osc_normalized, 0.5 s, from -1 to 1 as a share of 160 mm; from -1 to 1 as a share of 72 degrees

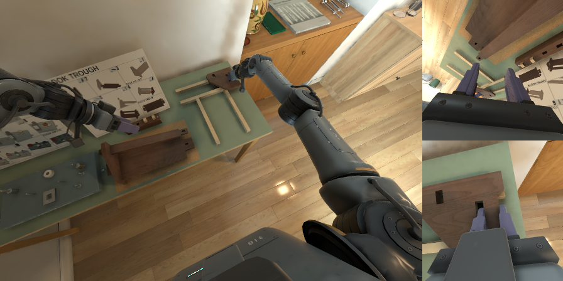R 783 -405 31, 61 0 -80, 0 -100 0, 27. L 541 157 243, -1 -41 -91, 84 50 -23, 50. Base. Camera 211 -22 703, 33 -14 -93, -39 -92 0

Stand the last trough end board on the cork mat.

[-0.001, 0.000, 0.045, 0.000, 0.000, 0.000, 1.00, 0.031, -0.042, -0.013, -0.001, -0.038, -0.042, -0.06, 0.000, 0.000, 0.000]
